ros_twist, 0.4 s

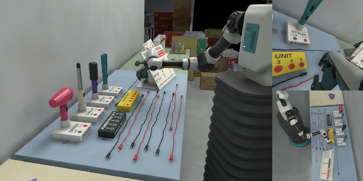R 404 -599 902, -10 -5 -99, 46 -89 0, 17, tips 16 24 105, 17 69 106, 6 43 73, -10 40 65, -22 39 59. Base. Camera 628 855 1379, -12 -93 -34, -99 12 0

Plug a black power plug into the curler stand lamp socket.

twist: {linear: {x: 0.000, y: 0.001, z: -0.075}, angular: {x: -0.03, y: 0.06, z: 0.00}}
gripper: {position: 0.020}
thumb: {thumb_x: 0.000, thumb_y: -0.005, thumb_z: 0.003}
index: {index_x: -0.002, index_y: 0.011, index_z: 0.006}
middle: {middle_x: 0.001, middle_y: 0.000, middle_z: 0.002}
ring: {ring_x: 0.000, ring_y: 0.000, ring_z: 0.000}
little: {little_x: 0.000, little_y: 0.000, little_z: 0.000}
cmd_vel: {linear: {x: 0.000, y: 0.000}, angular: {z: 0.000}}
